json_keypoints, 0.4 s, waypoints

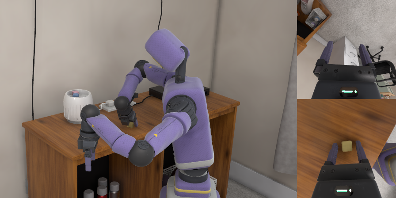R 287 -260 19, -17 -62 -76, -96 26 0, 46. L 379 253 86, 0 0 -100, 0 100 0, 68. Camera 140 1584 814, 4 -94 -34, -100 -5 4
{"right": {"points": [307.6, -185.0, 111.1, 319.2, -268.5, 19.5, 255.3, -250.9, 19.4]}, "left": {"points": [379.6, 252.6, 205.9, 379.3, 296.6, 85.9, 379.3, 208.6, 85.9]}}

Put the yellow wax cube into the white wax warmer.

{"right": {"points": [308.5, -185.2, 110.5, 307.8, -265.5, 18.9, 267.0, -254.0, 18.9]}, "left": {"points": [379.6, 252.5, 205.9, 379.4, 296.5, 85.9, 379.4, 208.5, 85.9]}}
